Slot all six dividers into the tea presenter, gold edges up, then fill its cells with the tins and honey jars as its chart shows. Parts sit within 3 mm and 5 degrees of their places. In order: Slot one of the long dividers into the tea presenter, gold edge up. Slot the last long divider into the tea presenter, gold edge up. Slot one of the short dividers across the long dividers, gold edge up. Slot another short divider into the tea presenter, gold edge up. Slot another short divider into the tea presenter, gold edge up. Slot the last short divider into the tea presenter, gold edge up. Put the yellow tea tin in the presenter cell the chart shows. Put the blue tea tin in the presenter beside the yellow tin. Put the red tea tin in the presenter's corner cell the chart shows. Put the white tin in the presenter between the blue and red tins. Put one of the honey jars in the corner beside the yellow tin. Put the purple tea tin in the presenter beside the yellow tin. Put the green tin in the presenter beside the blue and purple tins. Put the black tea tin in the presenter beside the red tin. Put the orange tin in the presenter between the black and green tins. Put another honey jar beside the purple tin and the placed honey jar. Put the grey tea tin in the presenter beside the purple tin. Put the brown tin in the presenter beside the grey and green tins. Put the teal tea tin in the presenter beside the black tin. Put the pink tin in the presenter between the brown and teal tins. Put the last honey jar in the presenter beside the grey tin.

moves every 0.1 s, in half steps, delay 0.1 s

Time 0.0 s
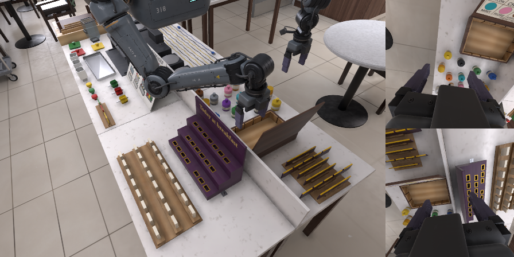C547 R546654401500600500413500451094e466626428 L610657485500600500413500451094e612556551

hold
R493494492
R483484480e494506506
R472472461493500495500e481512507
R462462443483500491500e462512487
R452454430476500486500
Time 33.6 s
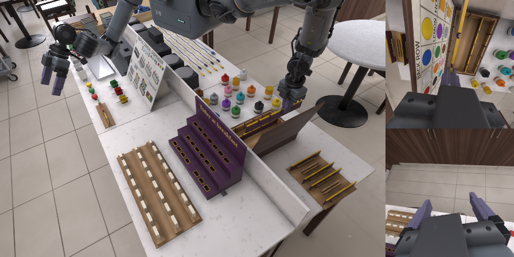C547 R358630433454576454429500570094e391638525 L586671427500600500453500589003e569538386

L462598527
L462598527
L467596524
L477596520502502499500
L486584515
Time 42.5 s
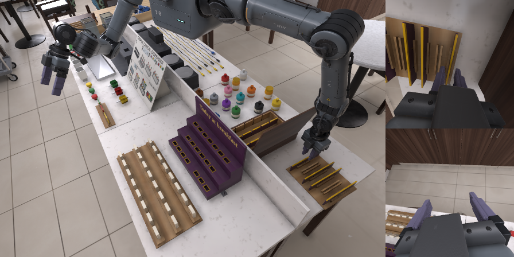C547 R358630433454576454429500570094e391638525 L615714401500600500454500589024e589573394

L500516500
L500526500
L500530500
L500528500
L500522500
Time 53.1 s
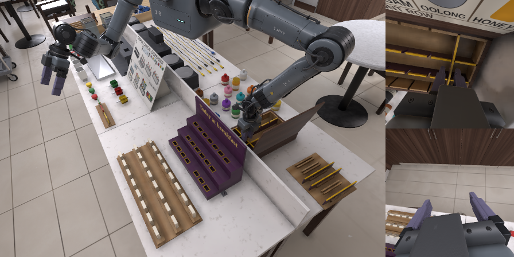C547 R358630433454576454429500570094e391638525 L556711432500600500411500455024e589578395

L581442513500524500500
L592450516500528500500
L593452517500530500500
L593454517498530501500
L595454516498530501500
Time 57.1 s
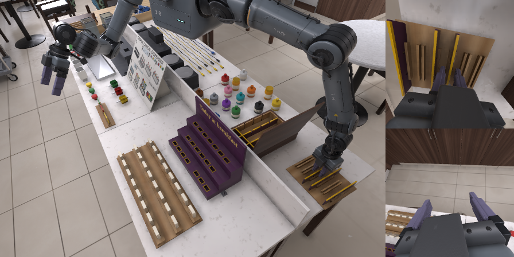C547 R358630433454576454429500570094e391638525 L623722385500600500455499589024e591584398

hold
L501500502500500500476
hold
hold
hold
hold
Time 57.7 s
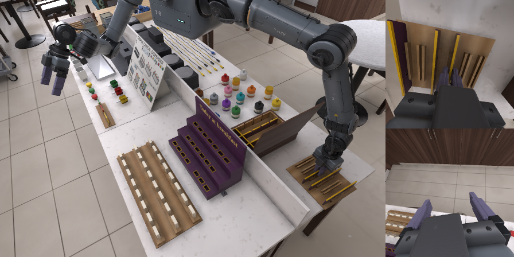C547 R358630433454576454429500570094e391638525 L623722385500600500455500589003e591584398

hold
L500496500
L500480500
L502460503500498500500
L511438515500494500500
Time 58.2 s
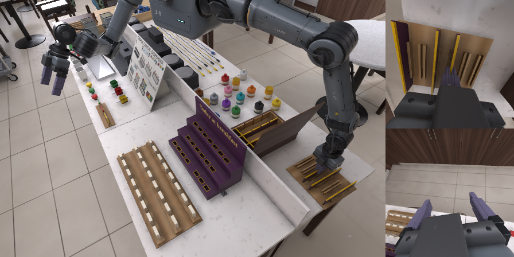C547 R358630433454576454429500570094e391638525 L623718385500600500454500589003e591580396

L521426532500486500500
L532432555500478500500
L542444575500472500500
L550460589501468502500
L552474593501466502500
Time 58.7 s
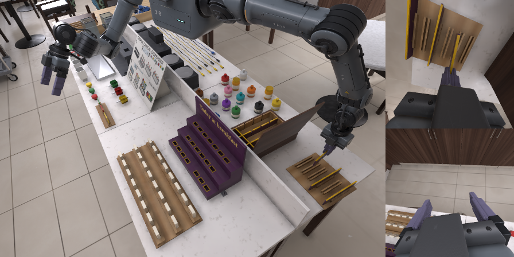C547 R358630433454576454429500570094e391638525 L631702399500600500439500579003e588570393

L549482596500464500500
L545484597500464500500
L529482597500464500500
L506480598500462500500
L483482598500462500500
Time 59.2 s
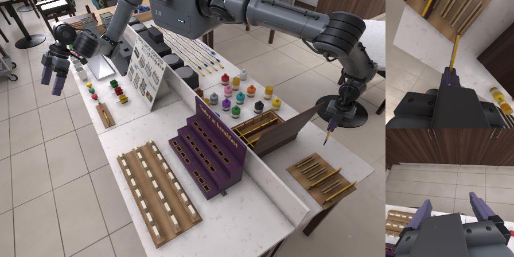C547 R358630433455576454429500570094e391638525 L641696428500600500413500550003e594577400

L468482600500464500500
L459486600500464500500
L455490598500464500500
L446494590500466500500
L436496577500468500500
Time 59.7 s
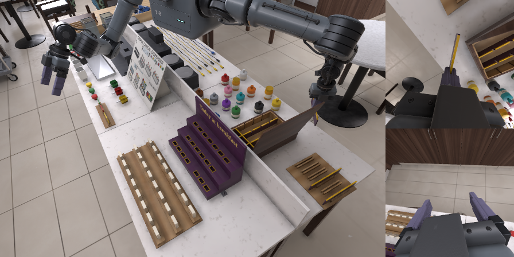C547 R358630433454576454429500570094e391638525 L630693455500600500402500518003e597580404

L423498547500472500500
L415502517501474502500
L406508485501474502500
L402512467500474500500
L399514457500472500500
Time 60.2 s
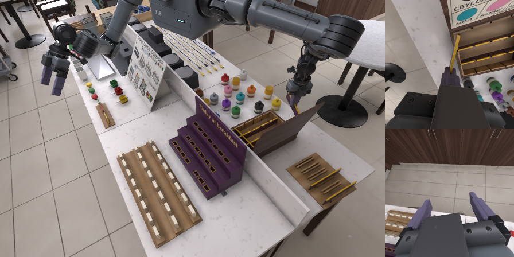C547 R358630433454576454429500571094e391638525 L606694458500600500400500491003e595578401

L400514456501474502500
L401512458501474502500
L402514455500474500500
L405518451500474500500
L409522451500476500500
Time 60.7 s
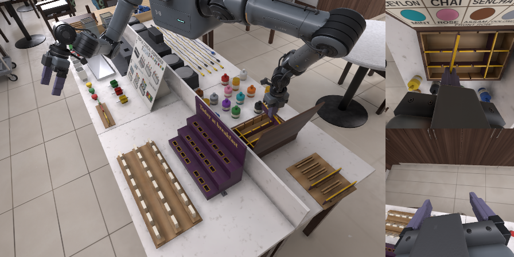C547 R358630433454576454429500571094e391637525 L579698445500600500406500466003e589572394

L425532458500480500500
L447544468500484500500
L469546483501488502500
L487540494500490500500
L496524498
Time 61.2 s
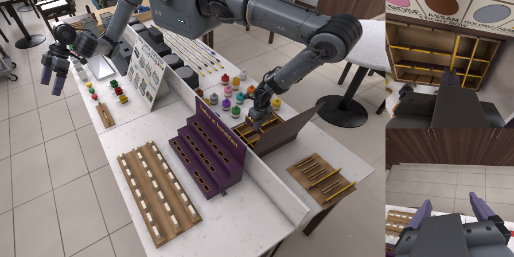C547 R358630433454576454429500570094e391637525 L566709438500600500412500453003e590578395

hold
hold
hold
L503502501
L503504501
L500506500
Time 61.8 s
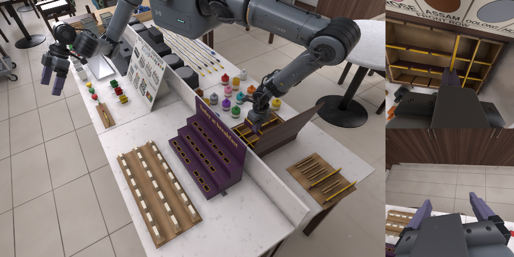C547 R358630433454576454429500570094e391638525 L566710438500600500412500452003e590579396

L500508500
L500508500
L500506500
L500508500
hold
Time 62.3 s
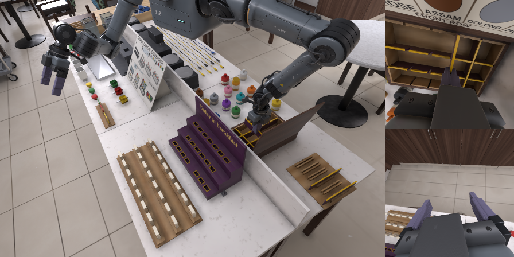C547 R358630433454576454429500570094e391637525 L566711438500600500412500453003e591580396

hold
L500490500
L500476500
L500480500500502500500
L500492500500506500500
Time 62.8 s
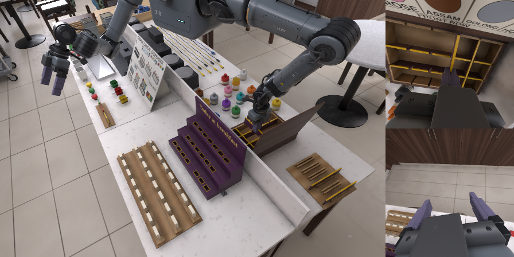C547 R358630433454576454429500570094e391638525 L566708437500600500412500453003e590577395

L498504501
L500510500
L500510500500498500500
L500506500500494500500
hold
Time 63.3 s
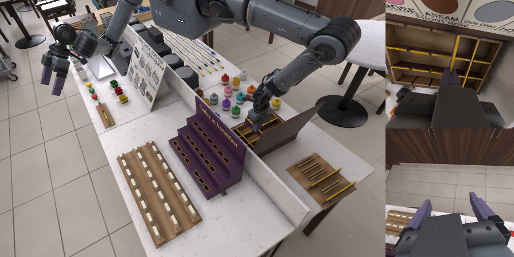C547 R358630433454576454429500570094e391638525 L566709438500600500411500454003e590579396

hold
L500500500
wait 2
L500502500
L500506500
L498508501
L498508501
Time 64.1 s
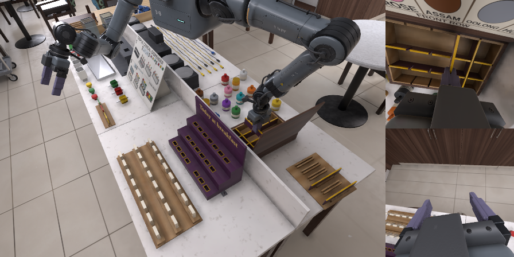C547 R358630433454576454429500570094e391638525 L566710438500600500412500452003e591580396

L500508500
L500506500
L500504500
hold
hold
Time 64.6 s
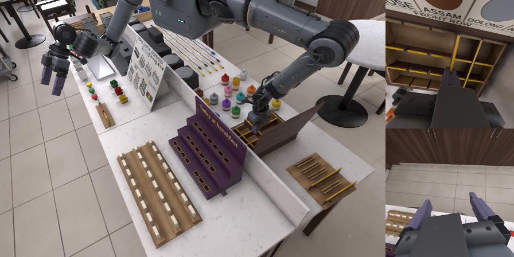C547 R358630433454576454429500570094e391638525 L566712438500600500412500452003e591581397

hold
L500514500
L500528500
L498534501
L500532500
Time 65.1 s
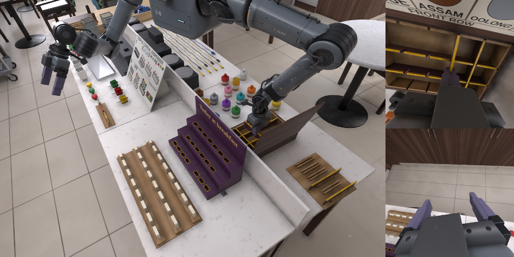C547 R358630433454576454429500570094e391638525 L566716438500600500412500452003e591584398

L500526500
L500518500
hold
hold
L500502500500500500521
hold
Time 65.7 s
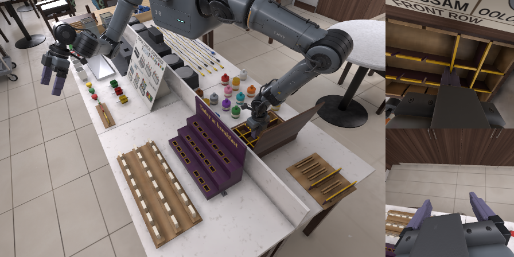C547 R358630433454576454429500570094e391638525 L566721438500600500412500452003e592588400

hold
hold
L500500500
hold
L500496500
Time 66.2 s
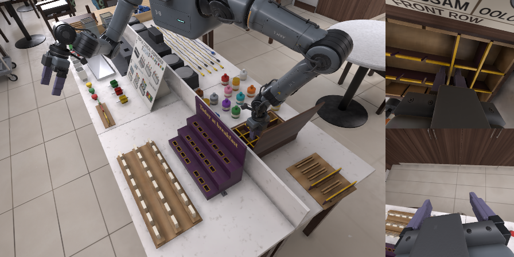C547 R358630433454576454429500570094e391638525 L566721438500600500412500452024e592589400

L500480500
L504462500500502500500
L517450502500506500500
L534444506500510500500
L561450513500518500500
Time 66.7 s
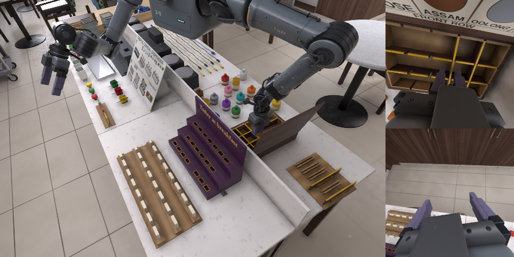C547 R358630433454576454429500570094e391638525 L568712438500600500411500455024e591582397

L585460518500526500500
L595468521500532500500
L599474519500534500500
L600476520500532500500
L602476519498532501500
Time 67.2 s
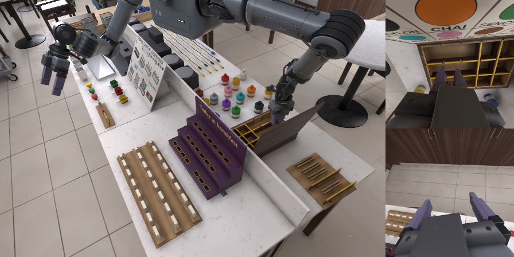C547 R358630433454576454429500570094e391638525 L592702443500600500402500481024e590574395

L602478519498534501500
L603478518500534500500
L601478511500532500500
L601480499500534500500
L596484479500534500500
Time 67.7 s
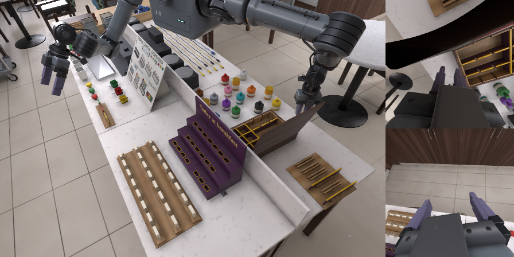C547 R358630433455576454429500570094e391638525 L623696447499600500401499516024e594577400

L586490457499534498500
L572502433499534498500
L559512419500534500500
L539520408500536500500
L517526402499534498500
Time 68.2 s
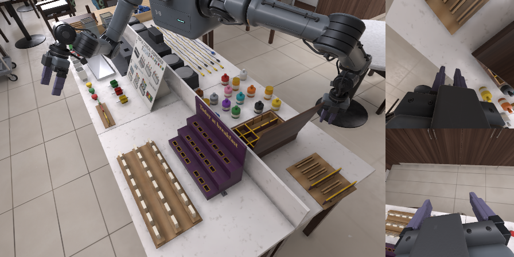C547 R358630433455576454429500570094e391638525 L641697429499600500412499548024e594577400

L494528399499534498500
L477528400500534500500
L470526402502532499500
L467526404501532497500
L466524402499532498500
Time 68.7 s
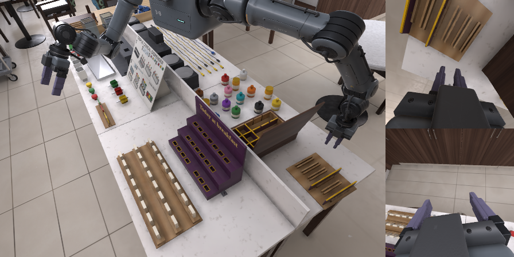C547 R358630433454576454429500571094e391637525 L636704401500600500432500573024e591574396

L465526405500530500500
L466528411500528500500
L470530420500526500500
L478530443500520500500
L487526466500512500500
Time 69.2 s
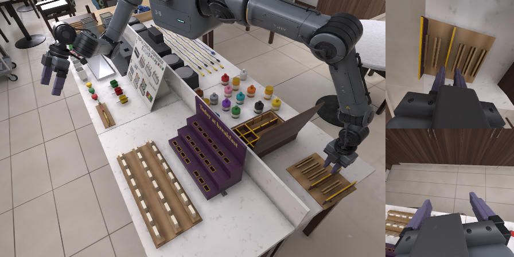C547 R358630433454576454429500571094e391637525 L628712379499600500452499588024e590577395

L494516485
hold
L502500499
hold
L501502502
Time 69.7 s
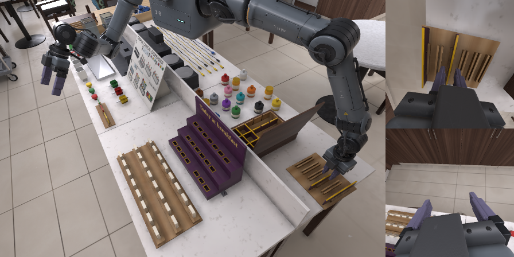C547 R358630433454576454429500570094e391638525 L627714377500600500454499589024e590579396

L498512501
L498522501500502500500
L499528503
L501530502
L500526500
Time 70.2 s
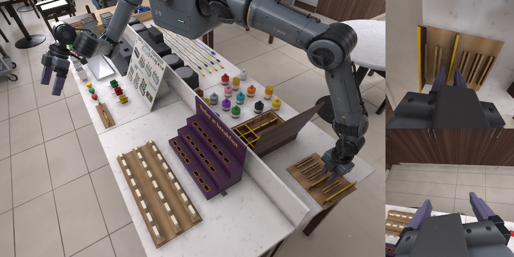C547 R358630433454576454429500570094e391638525 L627719377499600501455499589024e591583397

L500518500
L500508500
hold
hold
hold
L500500500499500498476
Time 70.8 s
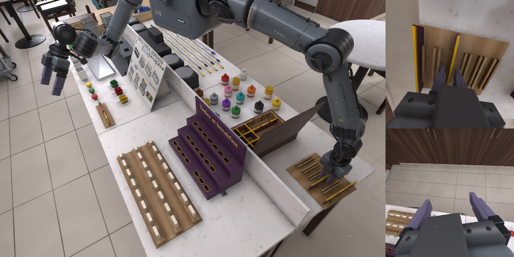C547 R358630433454576454429500570094e391638525 L627722377500600500455499589024e592587399

hold
hold
hold
hold
hold
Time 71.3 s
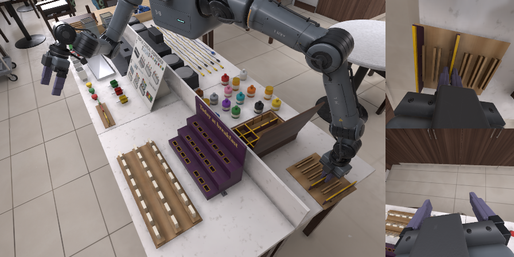C547 R358630433454576454429500570094e391638525 L627722377500600500455500589003e591587399

hold
hold
L500490500
L501472502
L505450509500498500500
L510432522501492502500
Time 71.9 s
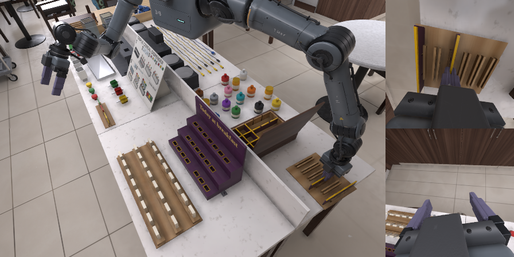C547 R358630433454576454429500570094e391638525 L627720377500600500455500589003e591584398

L516430539501484502500
L522442557500478500500
L524464574500474500500
L532482586501470502500
L534488594501466502500
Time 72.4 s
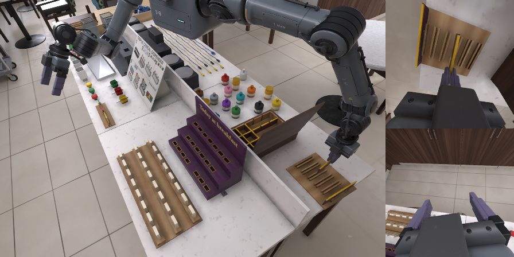C547 R358630433454576454429500570094e391638525 L632704390500600500441500581003e588571393

L535486595500464500500
L534482598500462500500
L532480599500464500500
L522480598500464500500
L507478595500464500500
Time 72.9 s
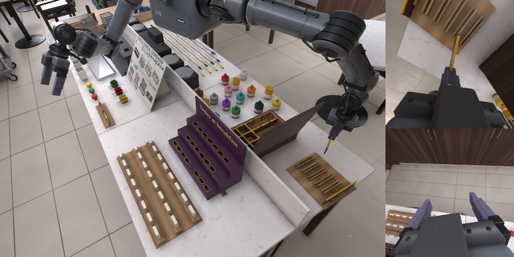C547 R358630433454576454429500570094e391638525 L641699416500600500417500556003e592576398

L487478593500464500500
L468480593500464500500
L457484592500464500500
L451490591500464500500
L445494588501464502500
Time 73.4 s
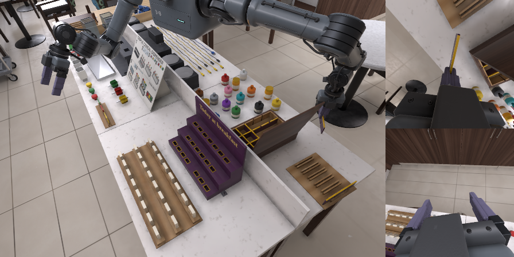C547 R358630433454576454429500570094e391638525 L635693445500600500402500521003e596578402

L438498585501466502500
L432500565500468500500
L424502540500470500500
L416506507500474500500
L408512482500474500500
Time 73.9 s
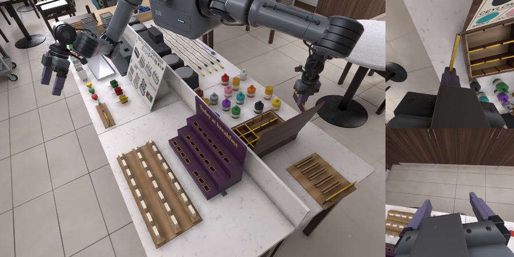C547 R358630433454576454429500570094e391638525 L616693462500600500401500490003e597580404

L404516466501474502500
L404516459501474502500
L408518457500474500500
L410522453500476500500
L421530456500480500500
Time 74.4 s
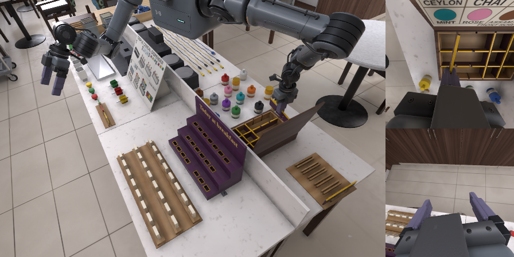C547 R358630433454576454429500571094e391637525 L590698451500600500406500465003e591575397

L439540464500484500500
L461546477501486502500
L482544489501490502500
L494532497500494500500
hold
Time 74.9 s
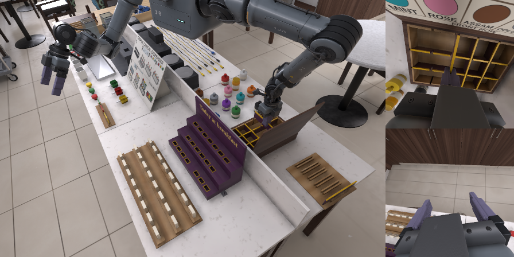C547 R358630433454576454429500570094e391637525 L578708444499600500411500454003e592579397

hold
hold
hold
L501502502
L502506499
L500508500
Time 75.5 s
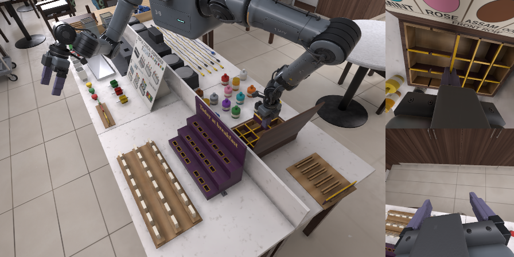C547 R358630433454576454429500570094e391638525 L578710444500600500412500453003e592580398

L500508500
L500508500
L500506500
L500504500
hold
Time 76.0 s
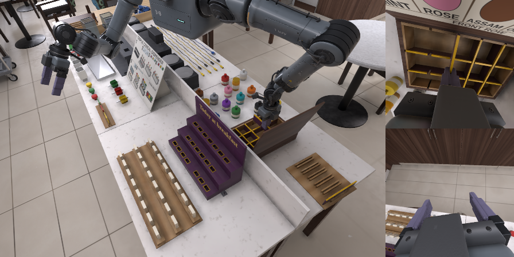C547 R358630433454576454429500570094e391638525 L578712444500600500412500453003e592582399

hold
hold
L500514500
L500528500
L498534501
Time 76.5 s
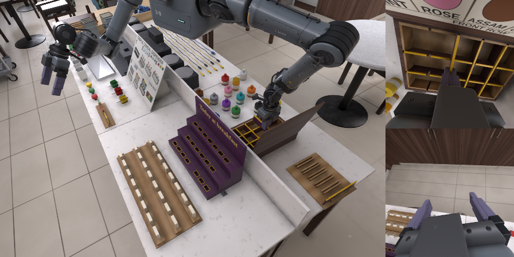C547 R358630433454576454429500570094e391638525 L578714444500600500412500453003e593583399

L500532500
L500526500
L500516500
L502508499
L500502500
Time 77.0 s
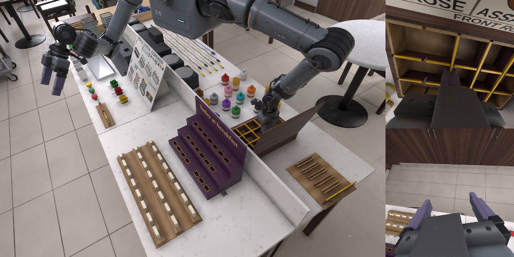C547 R358630433454576454429500570094e391637525 L578721444500600500412500453003e594589402

hold
hold
L500502500500500500521
hold
hold
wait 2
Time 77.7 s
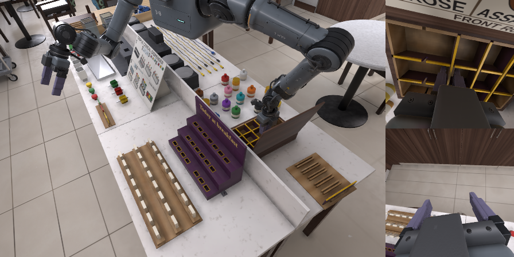C547 R358630433454576454429500570094e391638525 L578721444500600500412500453024e594589402

hold
L500490500
L500472500
L510454501500502500500
L524442502500508500500
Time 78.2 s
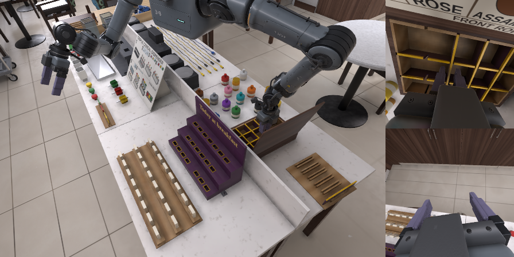C547 R358630433454576454429500570094e391638525 L579715444500600500412500453024e593584400

L547442505500516500500
L574452508500524500500
L593462508500530500500
L598468510500532500500
L601472511500532500500
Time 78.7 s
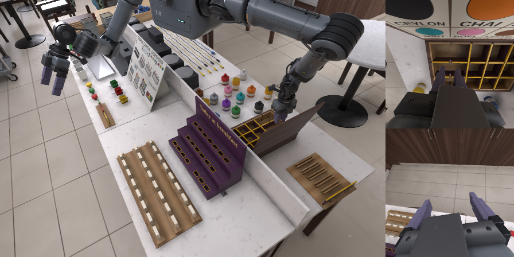C547 R358630433454576454429500570094e391638525 L599703446500600500403500475024e592576397

L603472510498534501500
L603474505498534501500
L601474499500534500500
L596478481500534500500
L590482459499534498500
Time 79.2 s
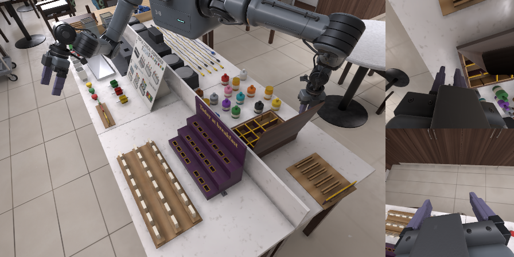C547 R358630433455576454429500570094e391638525 L627696446499600500400499507024e595577401

L578492439499534498500
L566502422500534500500
L547514410500534500500
L527520403499534498500
L509522400499532498500
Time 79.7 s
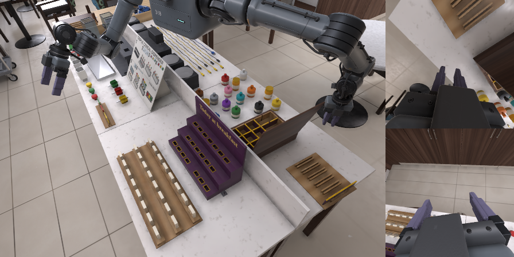C547 R358630433454576454429500570094e391638525 L642697425500600500408500539024e594577400

L498522397500532500500
L492522396500534500500
L490522395499532498500
L487522399499532498500
L487522399500532500500
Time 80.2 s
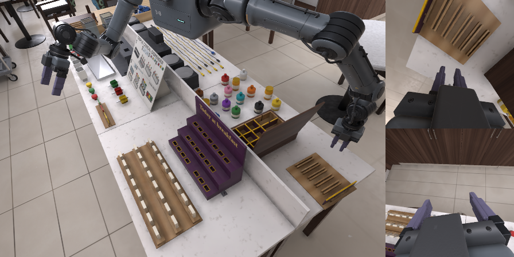C547 R358630433454576454429500571094e391637525 L641703396500600500425500566024e591576396

L489522398500532500500
L489522398500532500500
L489524402500532500500
L489526409499530498500
L490528427499522498500
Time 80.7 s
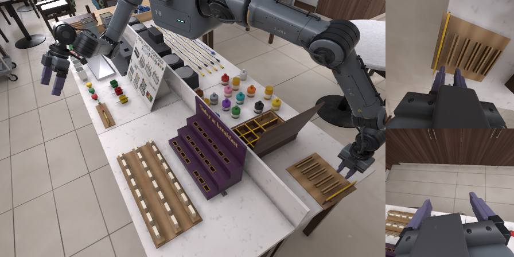C547 R358630433454576454429500571094e391637525 L638710369500600500448500585024e591583398

L494528450500516500500
L498522473
L498512489
L501502497499502498500
hold
